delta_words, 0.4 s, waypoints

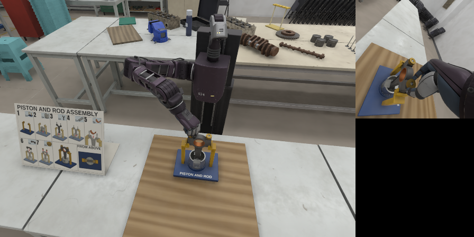R 49 559 520, 0 100 0, 84 0 -54, 12, tips 13 22 105, 12 57 106, 6 37 62, -8 34 55, -18 32 50. Base. Camera 789, 0 68 74, 100 0 0

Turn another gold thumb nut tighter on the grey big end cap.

R right 0 close 12t504537482i507464481m500500497r500500497l500500498 B500500500
